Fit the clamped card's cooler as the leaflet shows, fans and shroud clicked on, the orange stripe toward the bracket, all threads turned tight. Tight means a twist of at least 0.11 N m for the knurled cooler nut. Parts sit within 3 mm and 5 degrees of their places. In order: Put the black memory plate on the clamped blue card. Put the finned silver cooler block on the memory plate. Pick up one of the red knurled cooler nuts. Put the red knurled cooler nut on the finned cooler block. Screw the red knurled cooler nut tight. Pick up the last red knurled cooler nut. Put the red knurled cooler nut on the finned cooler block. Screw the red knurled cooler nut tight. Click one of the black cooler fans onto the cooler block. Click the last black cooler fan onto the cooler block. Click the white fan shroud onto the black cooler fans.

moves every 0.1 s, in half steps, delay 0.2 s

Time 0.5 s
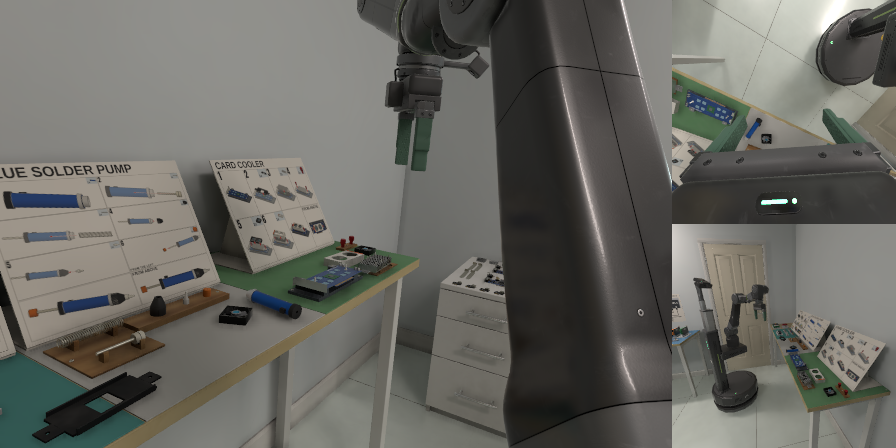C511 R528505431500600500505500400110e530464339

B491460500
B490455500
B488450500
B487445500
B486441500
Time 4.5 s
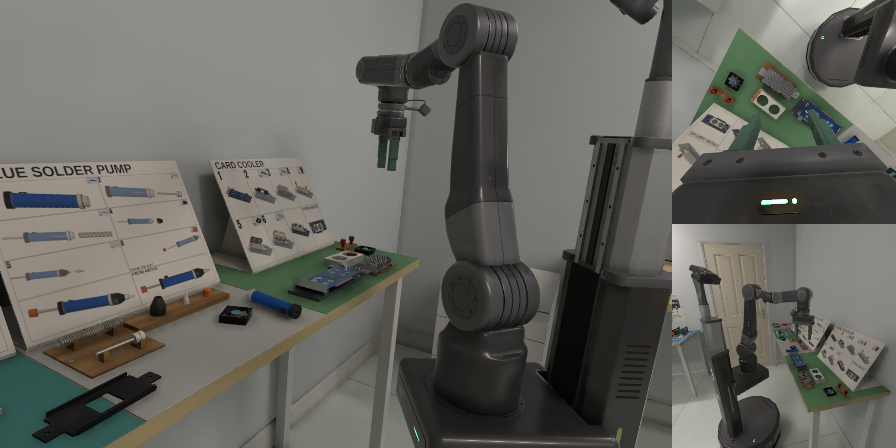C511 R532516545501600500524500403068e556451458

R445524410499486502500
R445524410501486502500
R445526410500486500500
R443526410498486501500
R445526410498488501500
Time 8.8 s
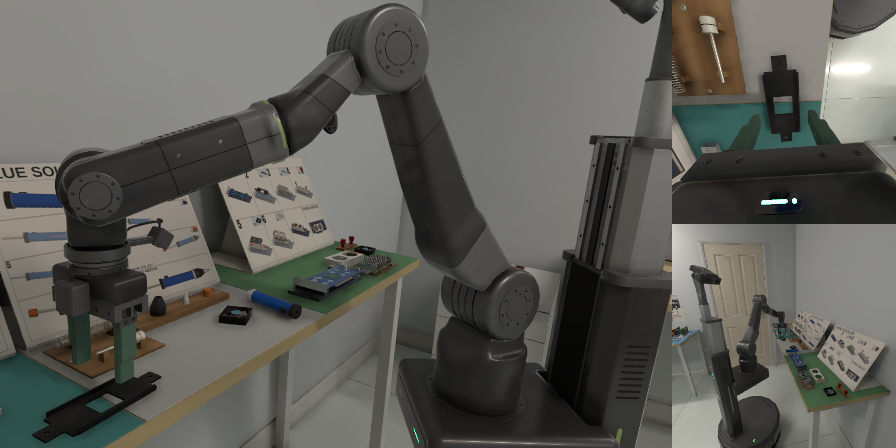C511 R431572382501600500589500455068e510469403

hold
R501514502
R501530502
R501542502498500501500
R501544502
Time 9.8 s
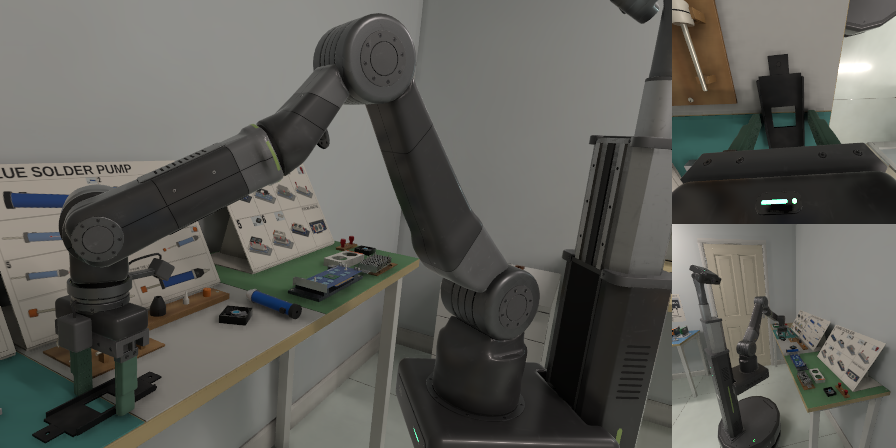C511 R431583382500600500589500455068e506472401

R501498502501500502460
R501498502501500502460
R502498501500500500460
hold
R502498501500500500460
R502498501500500500490
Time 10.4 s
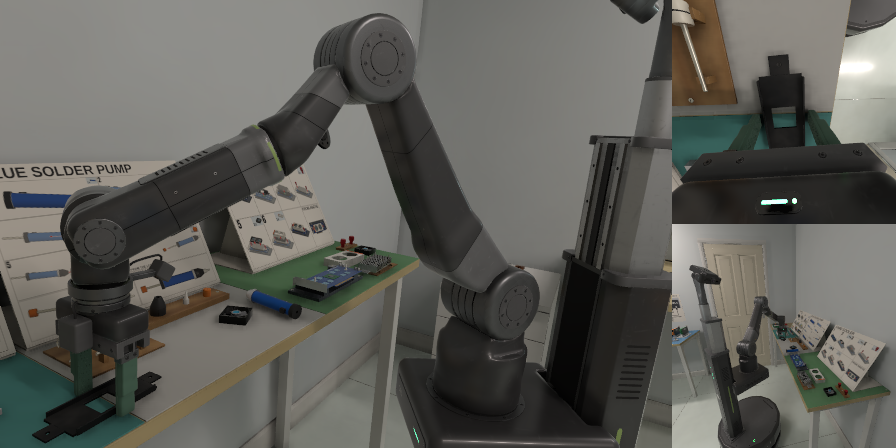C511 R431583383500600500589500455066e506472401

R502498499500500500490
R500498500500500500490
hold
hold
hold
hold
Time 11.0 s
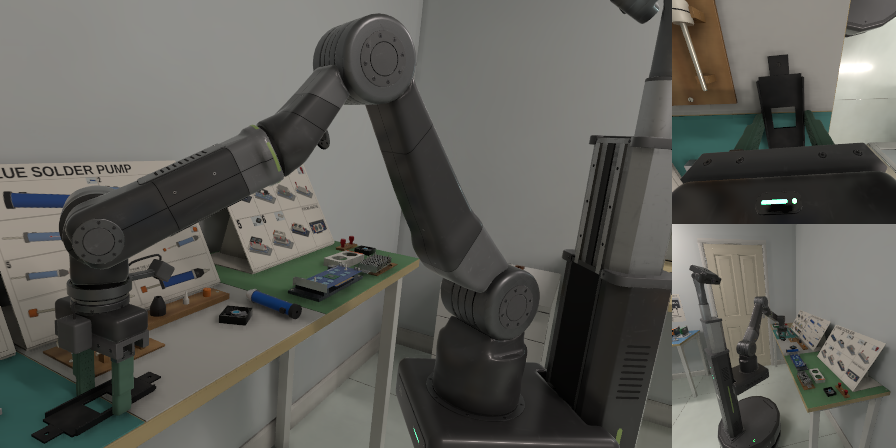C511 R431583382500600500589500455057e506472401

hold
R502476501
R503450503
R508426512
R516416527
R532434553
R548466580
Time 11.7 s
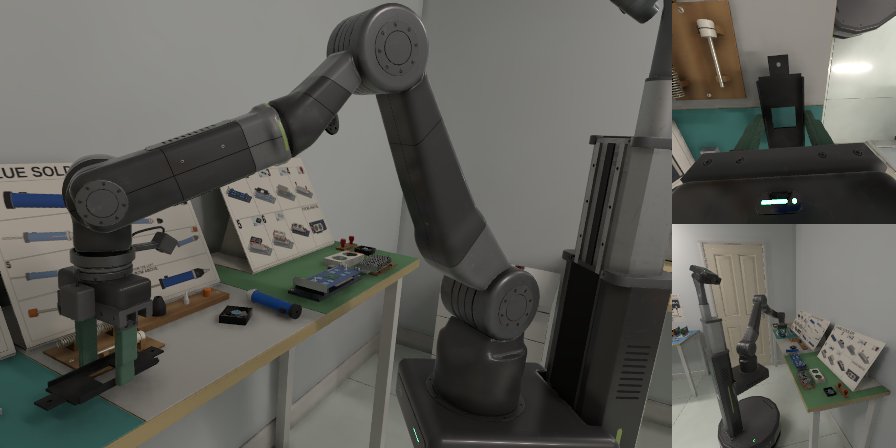C511 R432571384500600500589500455057e510468404

R554486593
R557494596500502500500
R557498596
R556498594
R556498594
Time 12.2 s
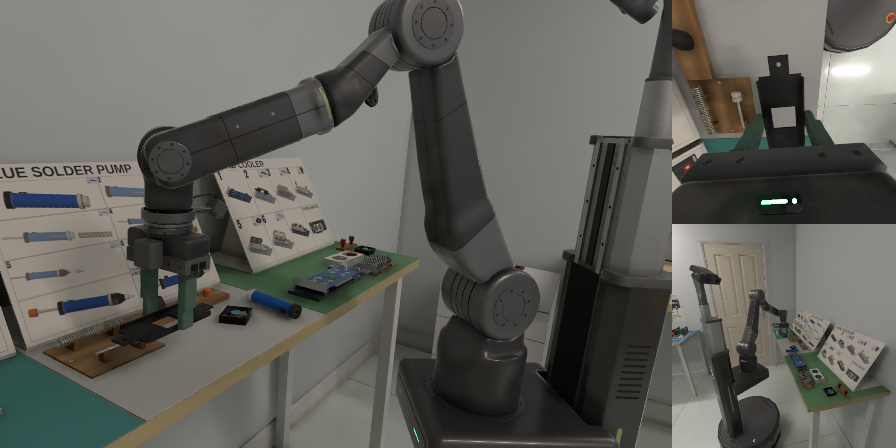C511 R445564407499600499589500454057e523458416

R556498594502502499500
R556500594
R558500594
R556498594
R556498594502502499500
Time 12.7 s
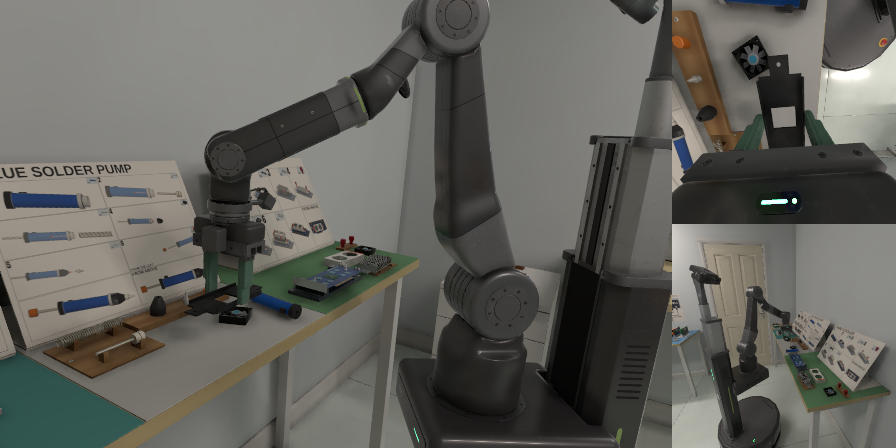C511 R459565430500600499588500453057e535452427

R556498592
R554498593
R554498595500502500500
R556498594
R556500594
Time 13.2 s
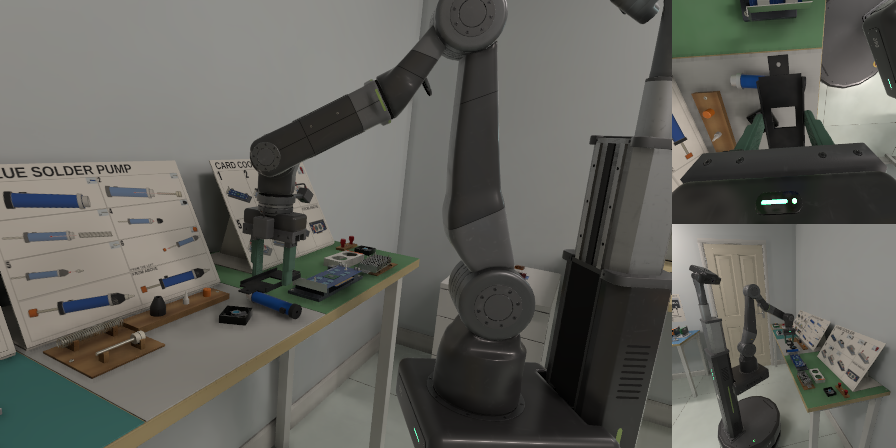C511 R475564459499600499588500452057e544450434

R554498595
R554498595
R554500595501502498500
R554502593
R551504591502502499500
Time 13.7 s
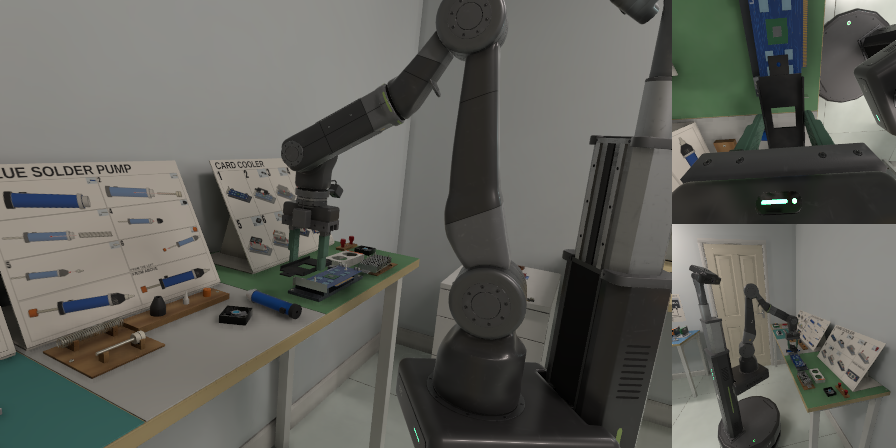C511 R490564485499600499587500451057e549449440

R545514579
R536524560
R521526536
R507522517
R501512504502500499500
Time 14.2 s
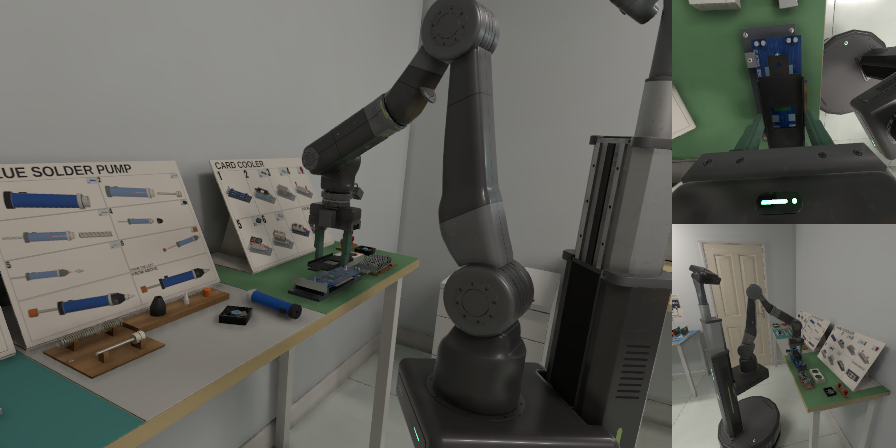C511 R502568505499600499587500450057e547451449

hold
hold
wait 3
R499498496
hold
R501500498
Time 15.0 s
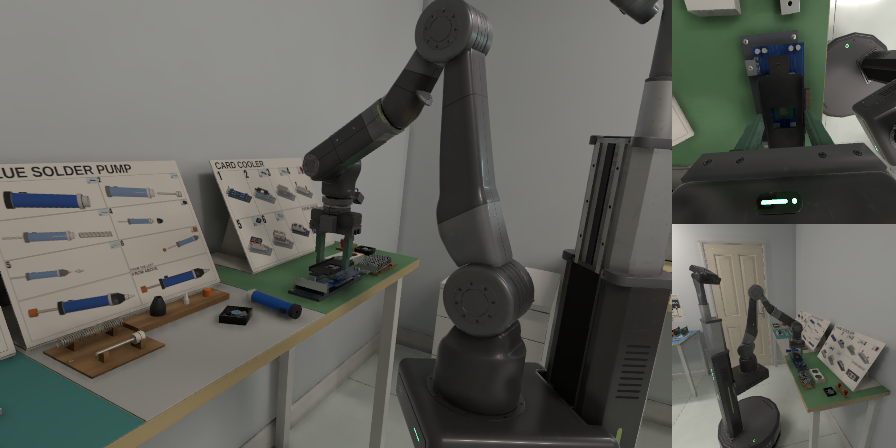C511 R503571507500600500587500450057e545451451

hold
hold
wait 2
R500498500
R501502502
R502508499
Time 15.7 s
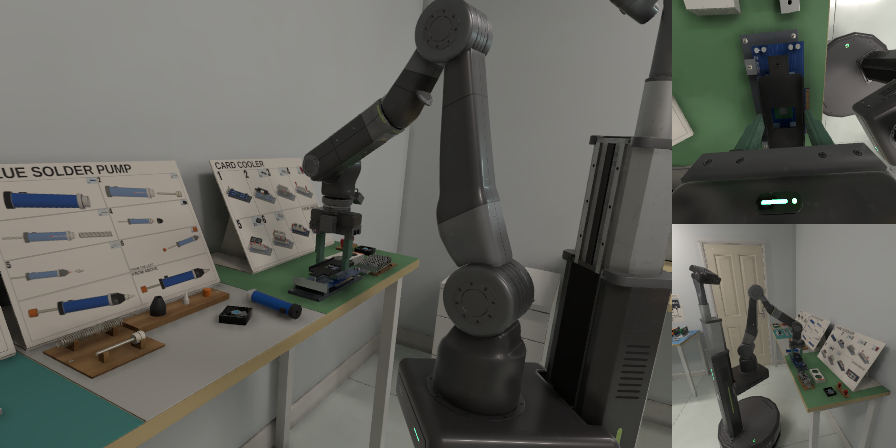C511 R503571507500600500587500450057e544451451

R501510498
R501508498
R502508499
R499508498
R499508498
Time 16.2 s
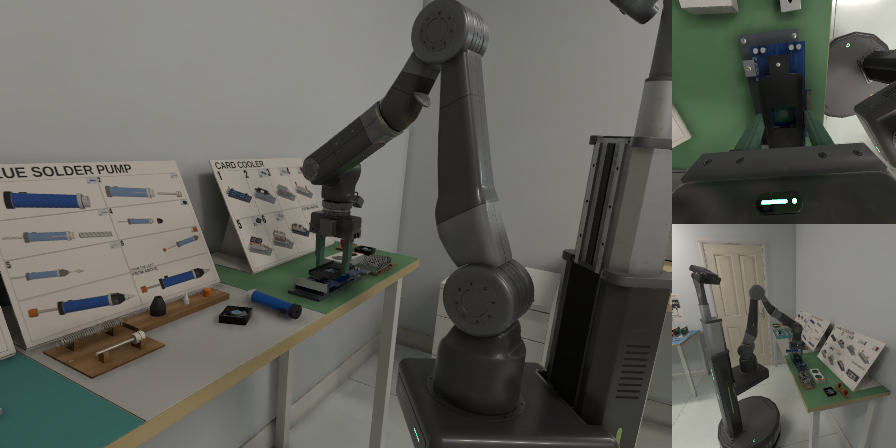C511 R503573507500600500587500450057e543452452

R501508498
R502508499
R502508499
R499510498
R499508498
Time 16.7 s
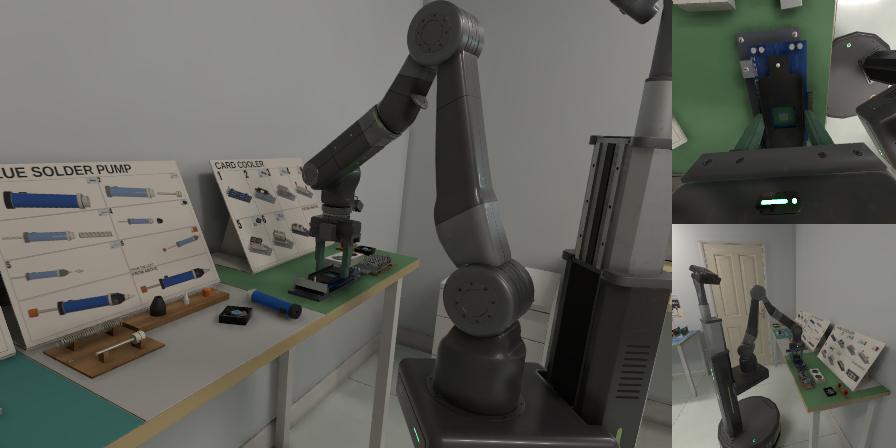C511 R503576507500600500587500450057e542452454

R499498498
hold
hold
hold
hold
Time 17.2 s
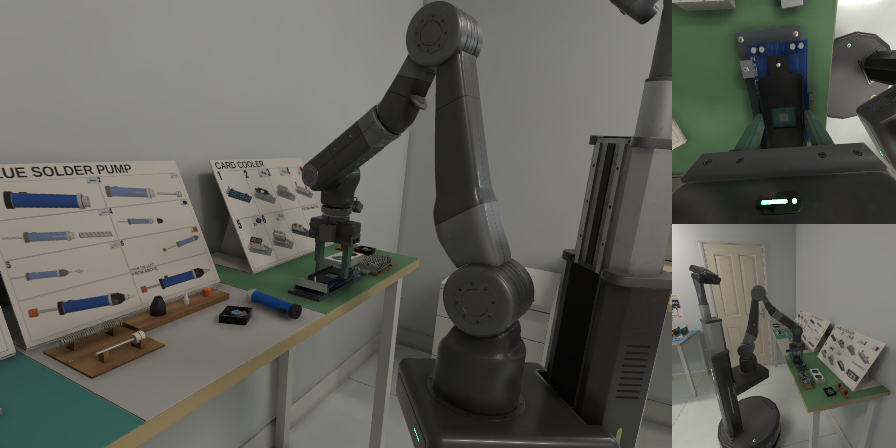C511 R503576507500600500587500450057e541453454

hold
R501500498500500500511
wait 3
R501498498
R502480499
R502460501500500500494
R516452520
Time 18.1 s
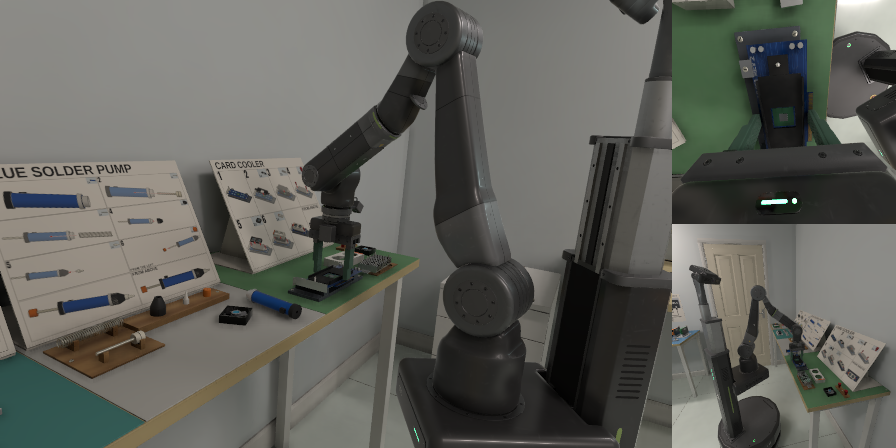C511 R503576507500600499587500450068e541453454

R535452548
R549466569500498500500
R559486581502496499500
R560498585
R560500585499498498500
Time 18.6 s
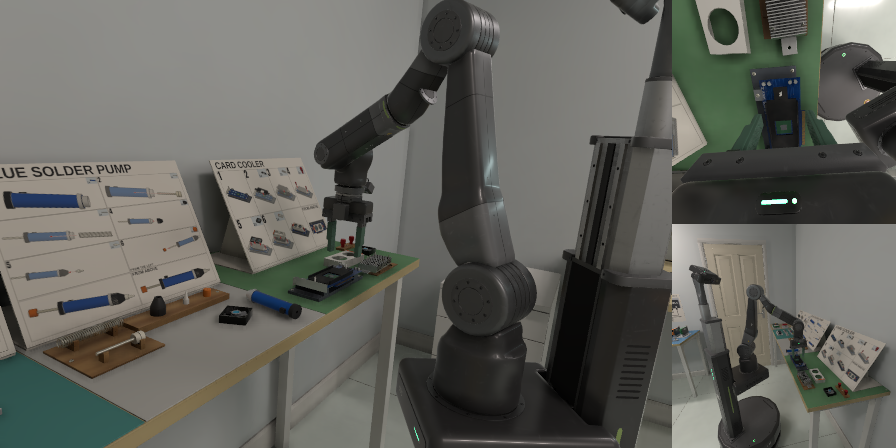C511 R511565519499600499587500451062e547451453

R560500585499496498500
R559502583502496499500
R554506572
R544510560502498499500
R528512540
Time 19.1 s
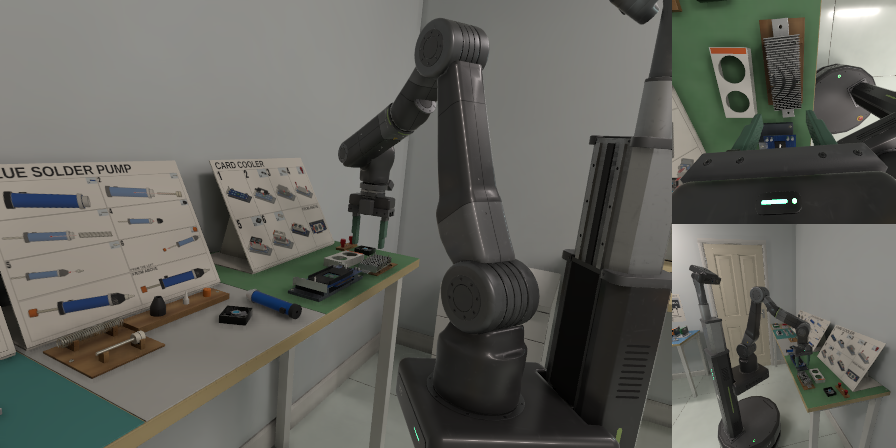C511 R527566543500600499589500454062e548455467

R516514520
R506510507
hold
R500500500
hold
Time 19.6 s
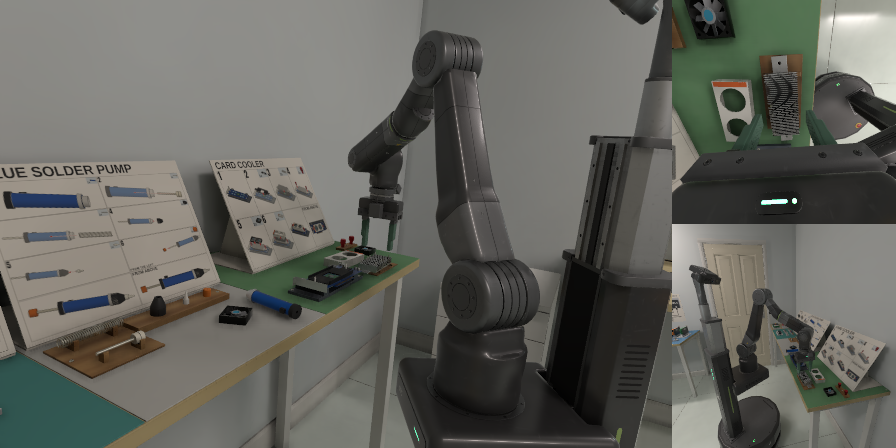C511 R533569551500600500589500455062e548458476

hold
R499510498
R499526498
R499538498
R499542498
R499534498
R501522498
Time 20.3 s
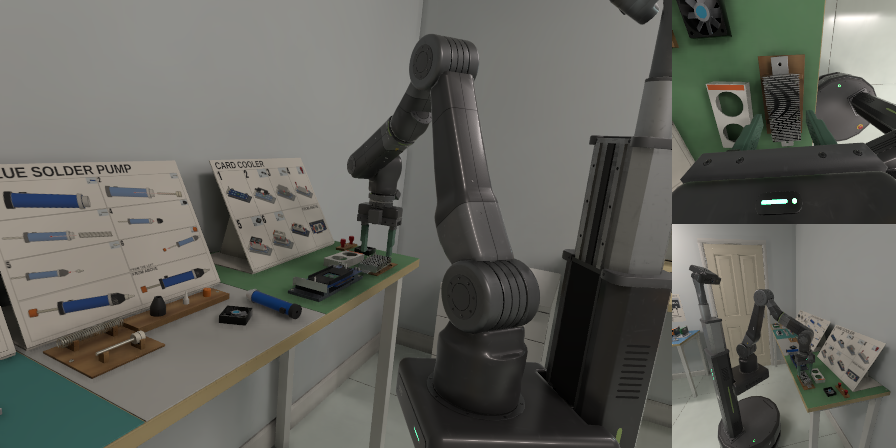C511 R533573551500600500589500454062e547460478

R501510498
hold
hold
R499498498500500500460
R499498498500500500460
R499500498500500500460
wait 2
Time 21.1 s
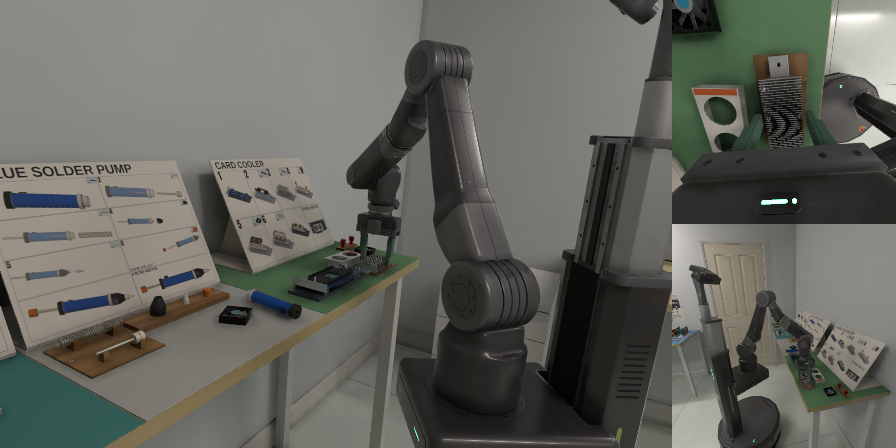C511 R533580551500600500589500454062e546461481

R499498498500500500490
R499498498500500500490
R499498498500500500490
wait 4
R501478498
R501456498
R495434491
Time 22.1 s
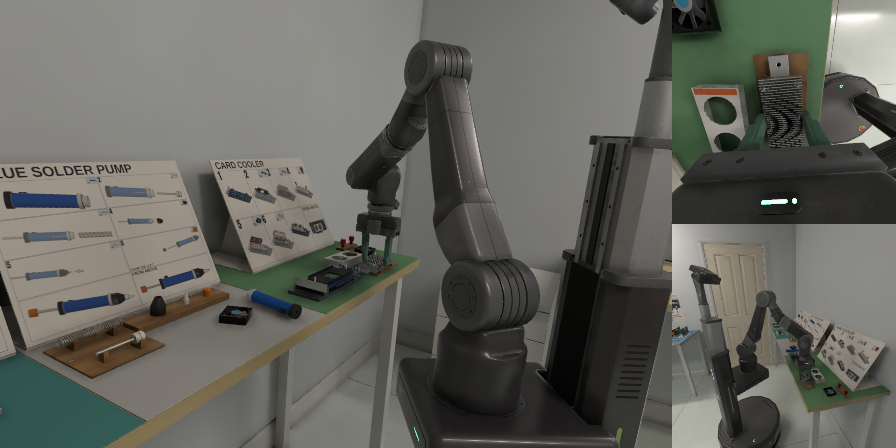C511 R532580551500600500589500454051e546461481

R485422477
R468438453
R451466431500502500500
R443486418500504500500
R443494417
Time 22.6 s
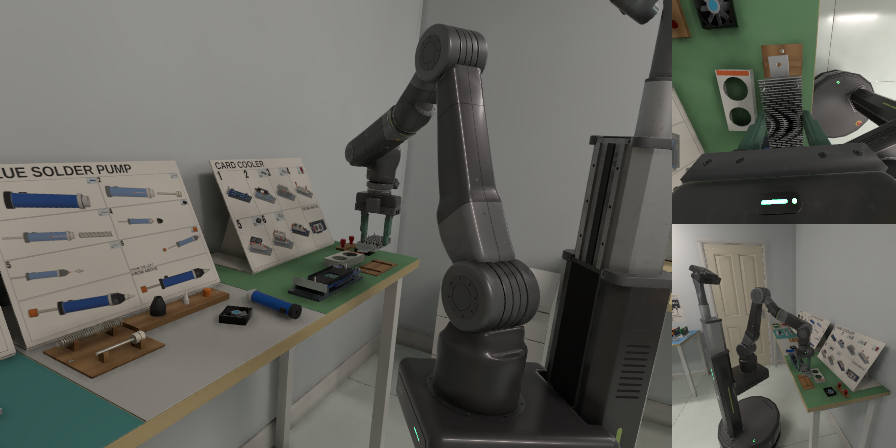C511 R530565548500600500589500454051e549456470

R443498417500502500500
R443500417500504500500
R445504416
R448508421498502501500
R457516435
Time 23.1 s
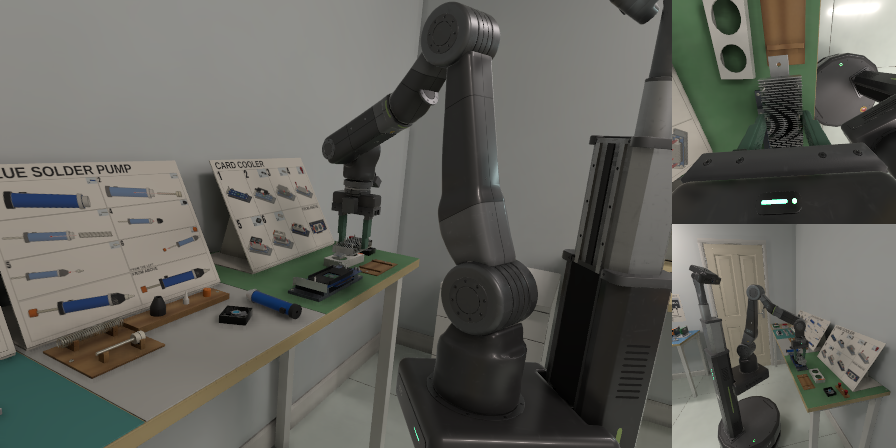C511 R513562523501600501587500452051e548451455

R467524451499502502500
R481524470
R492520488
R497510497500500500500
hold
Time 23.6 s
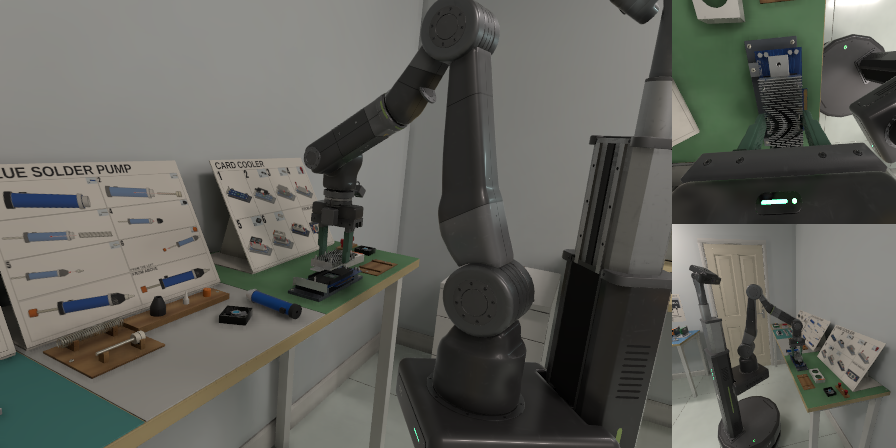C511 R503568508500600500587500450051e546451450

hold
hold
hold
R502502499
R502504499
R499506498
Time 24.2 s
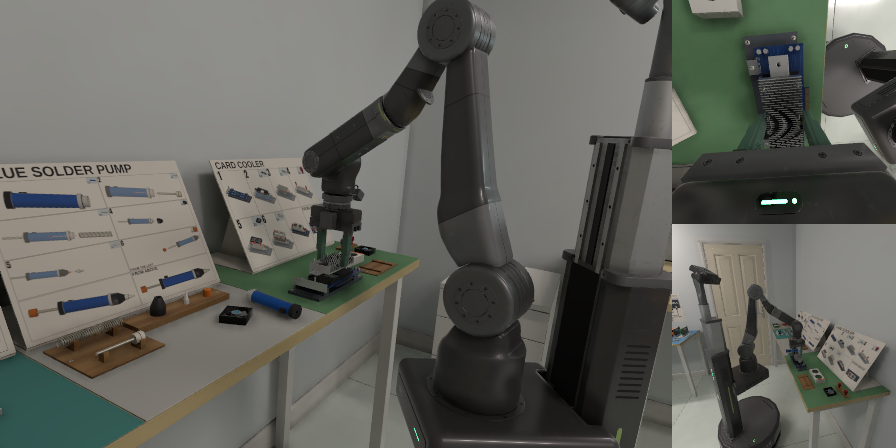C511 R503569507500600500587500450051e545451451

R499508498
R501510498
R501510498
R499508498
R500508500
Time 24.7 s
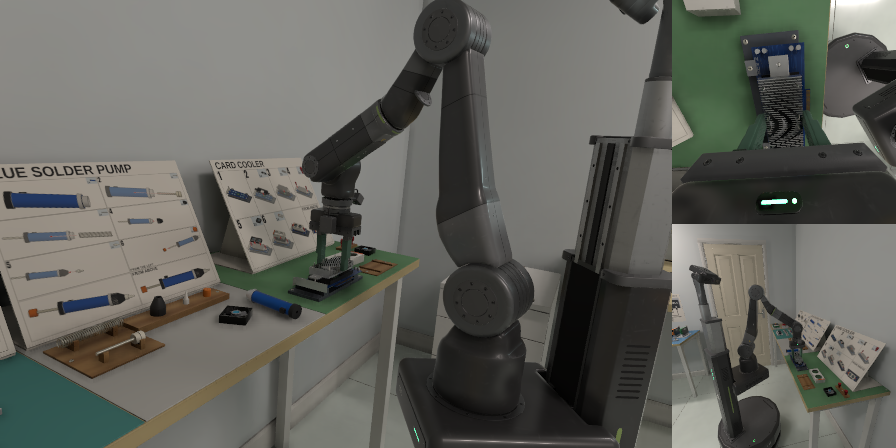C511 R503572507500600500587500450051e544452452

R502508499
R501508498
R499510498
R499508498
R499498498
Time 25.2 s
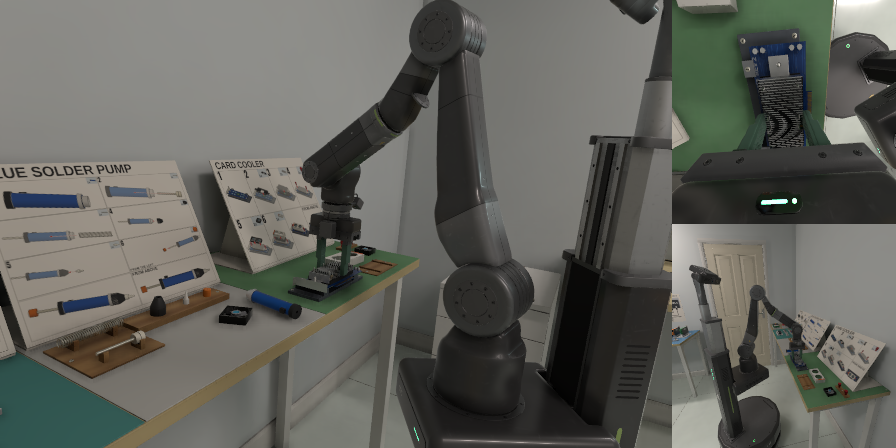C511 R503574507500600500587500450051e543452453

hold
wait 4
R502500499500500500511
hold
hold
hold
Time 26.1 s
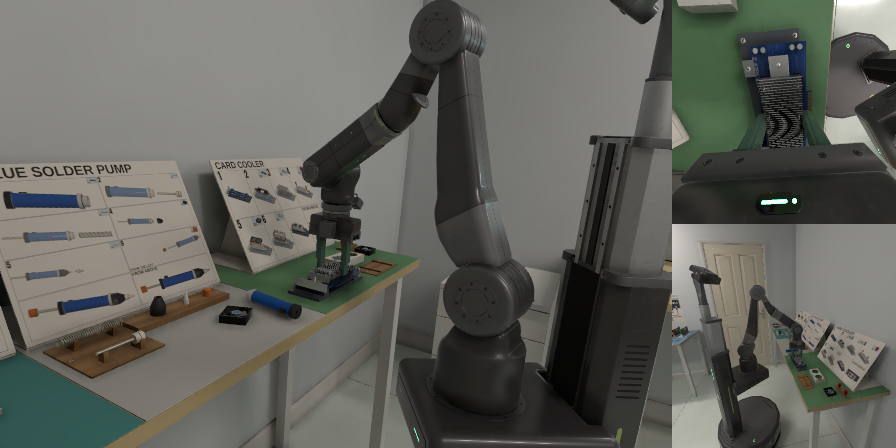C511 R503574507500600500587500450051e543452453

R499494498
R499474498
R502456508502498499469
R506454542500492500500
R509462574500486500500
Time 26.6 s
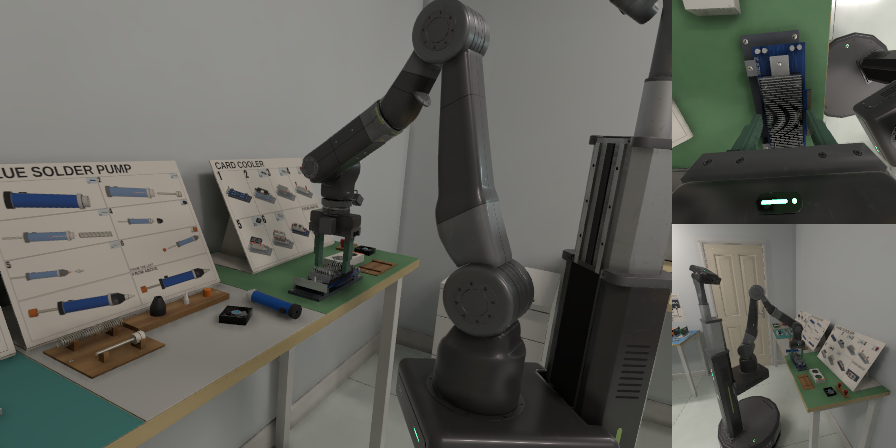C511 R503571508500600500587500450062e544452452

R511480595500482500500
R513492602500480500500
R513498604500478500500
R511500605502478499500
R511500603502480499500
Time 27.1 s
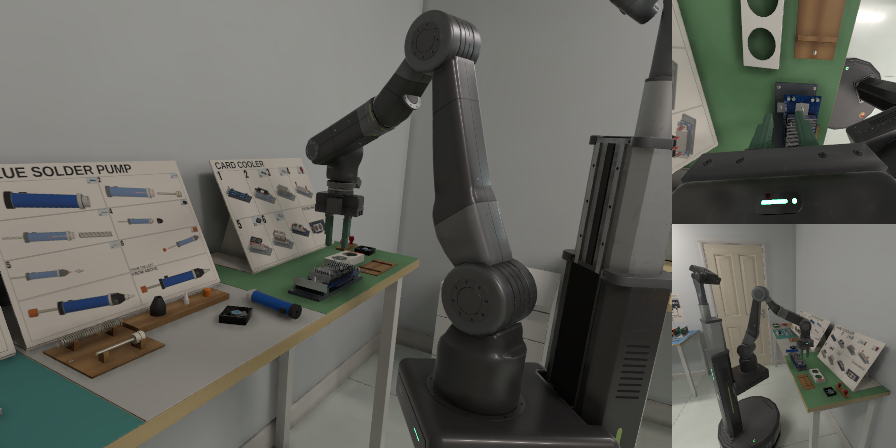C511 R505564531500600499593500464031e542454461

R513500602502480499500
R513498604502480501500
R511498605502480501500
R511500603502480499500
R513500602500480500500
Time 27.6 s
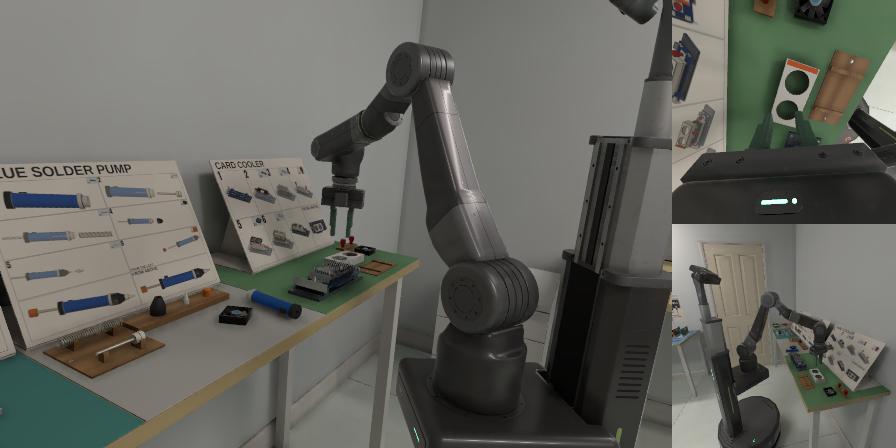C511 R508564560500600500599500484031e537463480

R513500602500480500500
R512502599502480499500
R510510585502482499500
R508514564502486501500
R505516540502492501500
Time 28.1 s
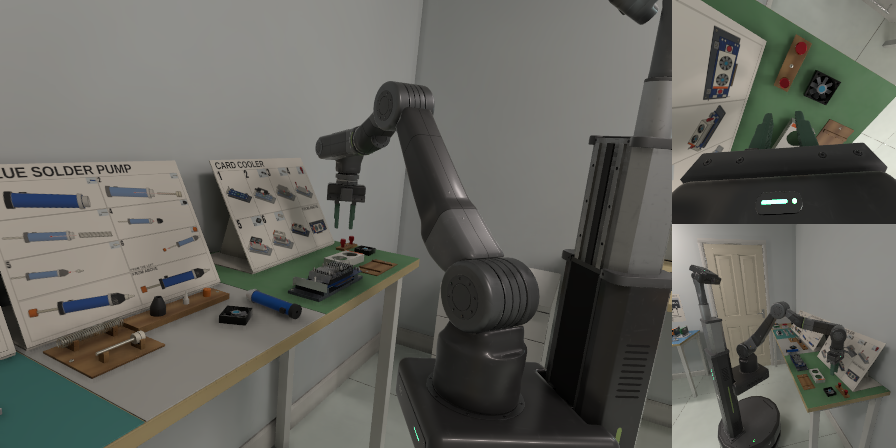C511 R511565589500600499600500503031e534479501

R503516518
R501510504
R500500500500500500500
hold
hold
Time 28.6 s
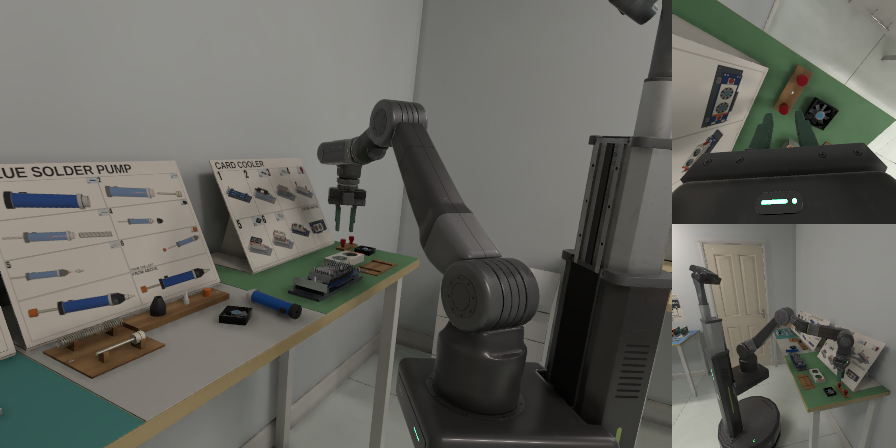C511 R512569597500600500600500508031e533487509

R501512498
R501526498
R499534498
R499532498
R499526498
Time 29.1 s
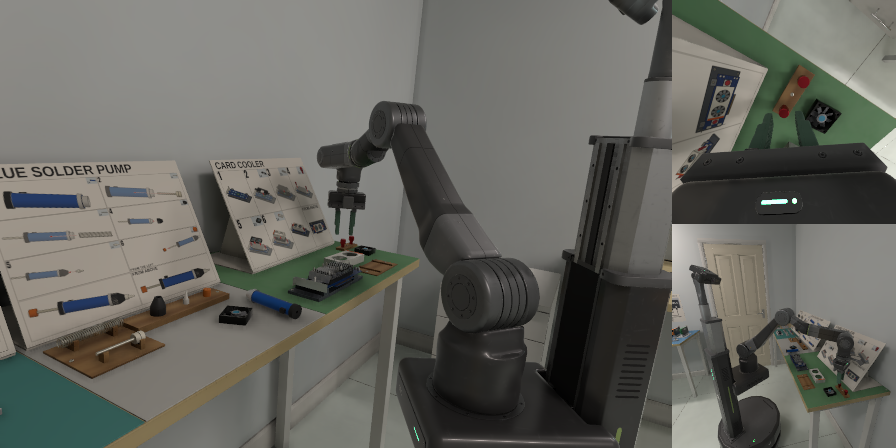C511 R512572597500600500600500508031e533488510

R501516498
hold
hold
R499498498500500500469
hold
hold
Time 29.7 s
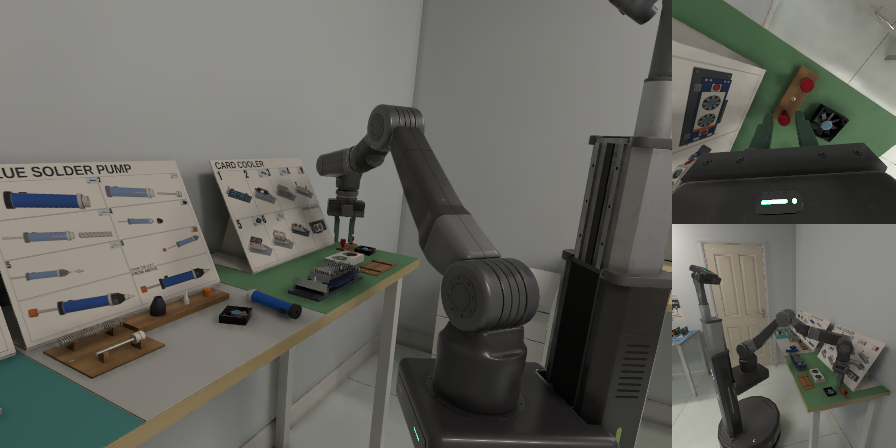C511 R511578597500600500600500508031e532490511

hold
hold
hold
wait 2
R502476499
R501450496
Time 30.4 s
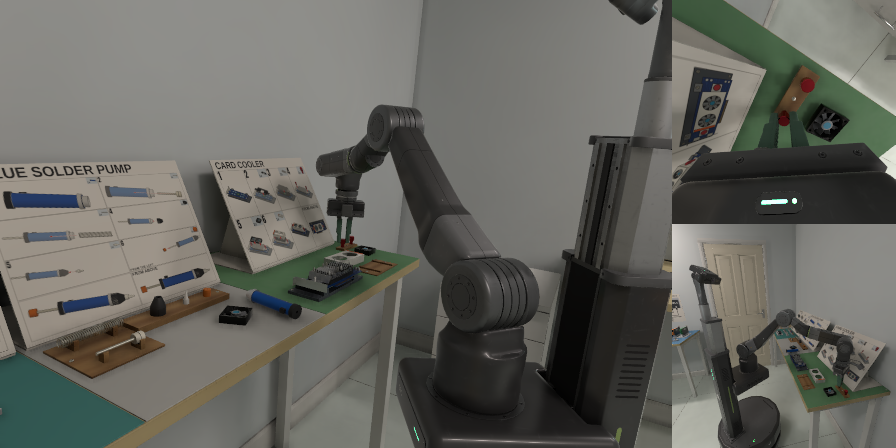C511 R511578597500600500600500508015e532490511

R499426484500496500500
R494420466500492500500
R490440434500486500500
R484470407500480500500
R482488395500478500500
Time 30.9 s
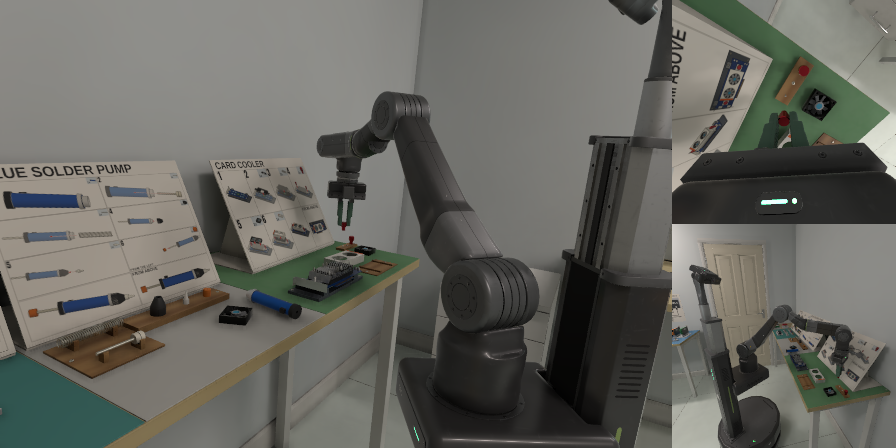C511 R511562592500600500599500513015e533483505

R481496391500478500500
R481498391500478500500
R482498393498478501500
R482498393498476501500
R482498393499476498500
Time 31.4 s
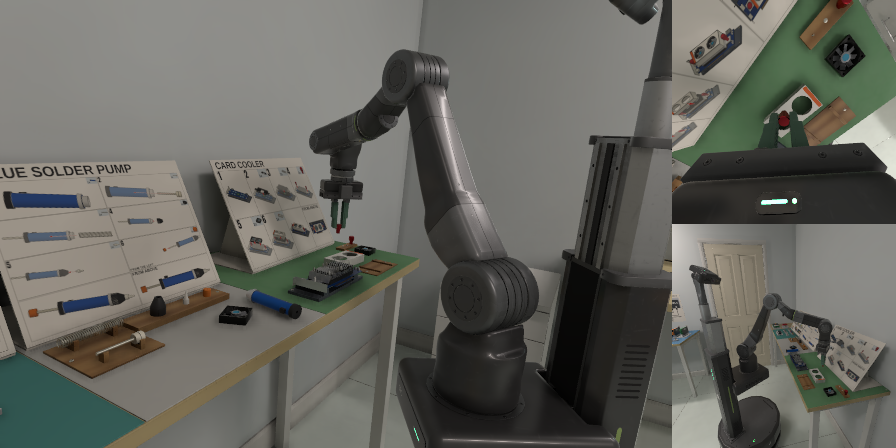C511 R506560565500600501595500531015e536466484

R482498393499478498500
R482498393498478501500
R484498392498478501500
R484498392500478500500
R482498393500476500500
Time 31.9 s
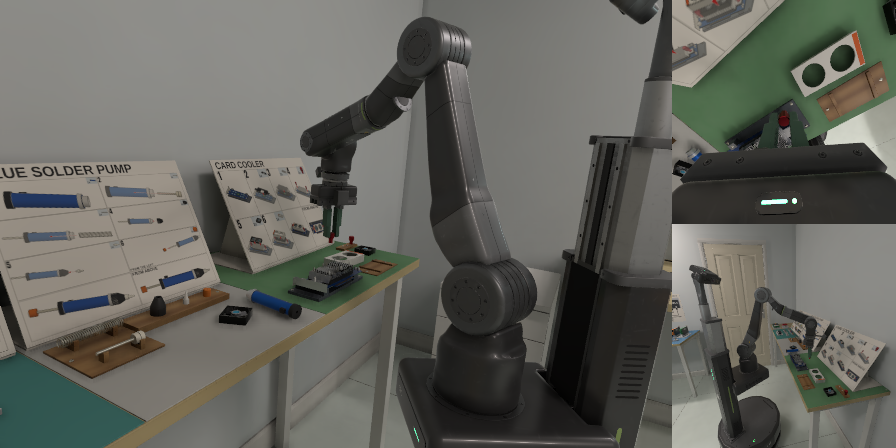C511 R501560533500600500585500553015e540456465

R481500391498476501500
R482504393498478501500
R483508399498478501500
R486518415498482501500
R488530435498486501500
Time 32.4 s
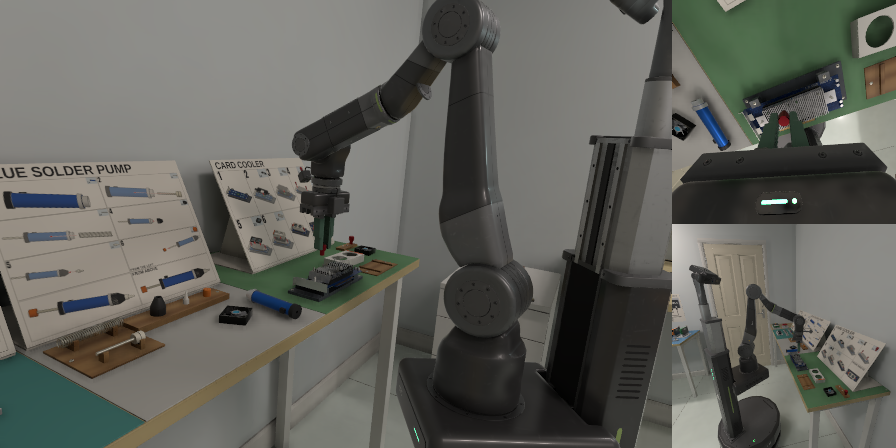C511 R496561504500600501571499571015e547450448

R493532462
R498524484500498500500
R499512496
hold
hold
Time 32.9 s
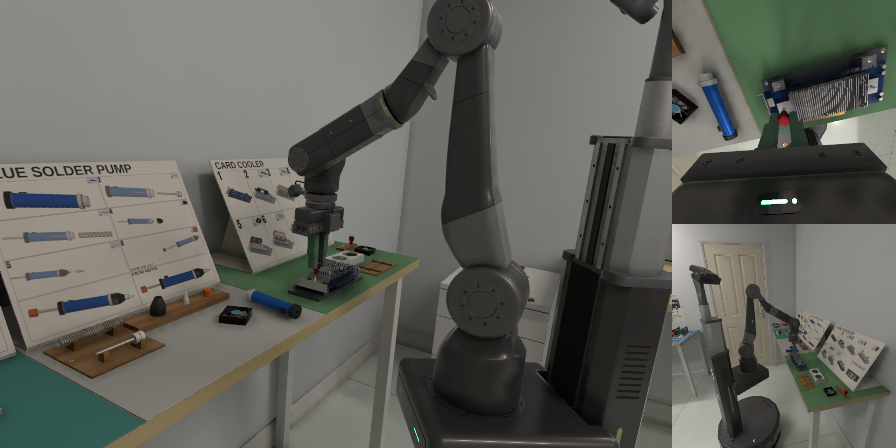C511 R494567492500600500564500577015e547450444

hold
R501500498
R499502498
R499504498
R500506500
R502508499
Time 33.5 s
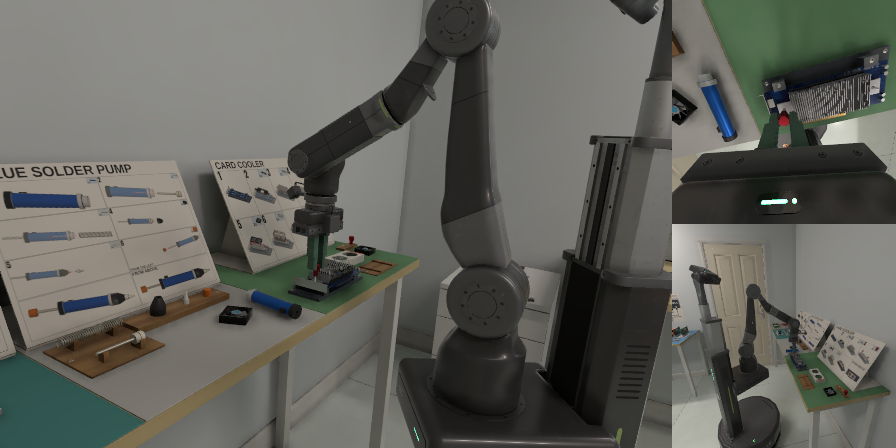C511 R494568492500600500564500576015e546450444

R502510499
R499510498
R499510498
R502508499
R501510498
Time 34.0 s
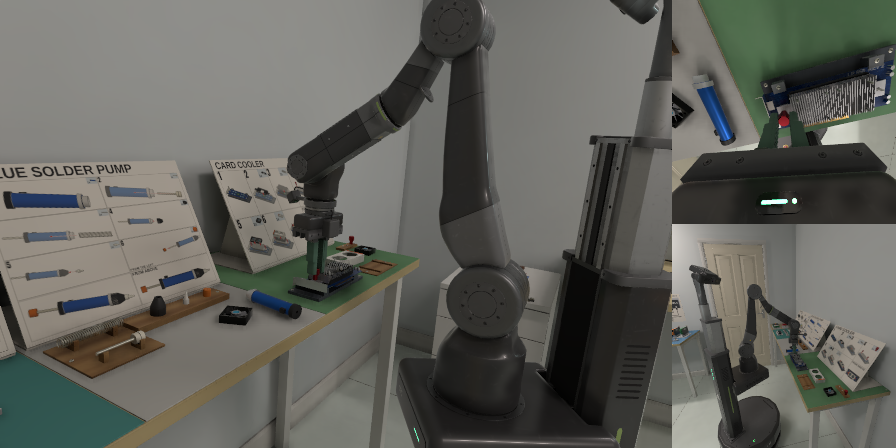C511 R494571492500600500564500576015e545450445

R501512498
R500500500
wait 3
R499500498
hold
R501500498501510502500
R501500498501548502500
